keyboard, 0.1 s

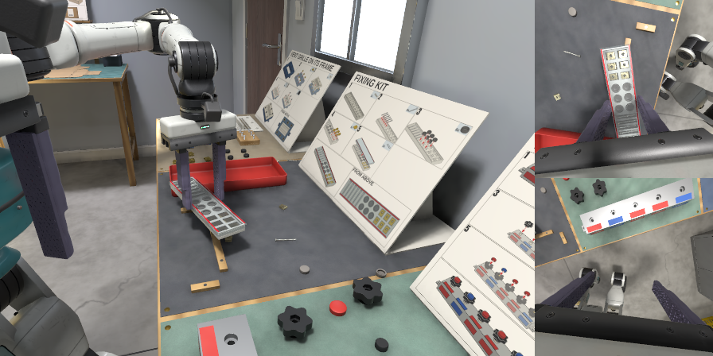R -197 198 189, 0 100 0, -16 0 -99, 128. L -117 341 602, 0 100 -1, -82 0 -57, 57. Base. Camera 412, 1 44 90, 100 -3 0

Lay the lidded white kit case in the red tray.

L> d2 r3 w22 q7 x10
